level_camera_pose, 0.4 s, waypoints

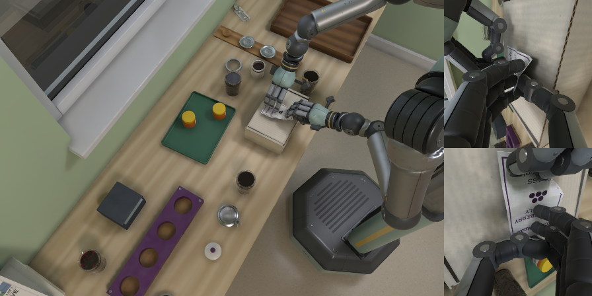R 197 1194 736, -24 86 -44, -43 -51 -74, 0, tips 0 21 107, 23 28 146, 0 25 146, -23 22 147. L 256 1174 681, -75 47 47, 40 88 -26, 0, tips 0 6 144, 23 -1 144, 0 -7 146, -23 -2 146. Base. Camera 1288, 0 91 42, 100 0 0
R549799434476586456457449426000t500500500i500500500m500500500r500500500 L564794420425547547540588474000t500500500i500500500m500500500r500500500 B500500500

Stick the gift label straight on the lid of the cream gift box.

R550799434474587457454450427000t500500499i500499500 L563794420427547549539588473000t500494497m500512494
